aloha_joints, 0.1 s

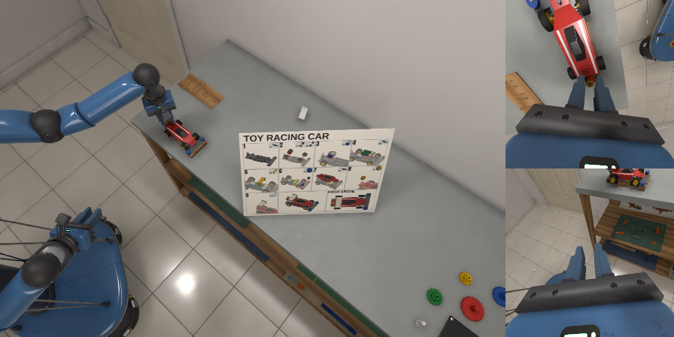R joints -8 -14 138 40 -84 139, 399 -24 99, 41 71 -58, 87 -50 0, 20. L joints 2 48 58 0 -106 85, 691 241 58, 0 0 -100, -100 5 0, 21. Torso joints 557. Base. Camera 743 -476 1002, 15 40 -90, 92 -38 -2
[0.041, 0.846, 1.011, -0.002, -1.854, 1.484, 0.22, -0.147, -0.250, 2.417, 0.698, -1.471, 2.431, 0.22, 0.557, 0.000, 0.000, 0.000]

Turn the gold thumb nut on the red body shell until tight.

[0.041, 0.848, 1.008, -0.004, -1.855, 1.963, 0.22, -0.147, -0.250, 2.417, 0.698, -1.471, 2.431, 0.22, 0.557, 0.000, 0.000, 0.000]
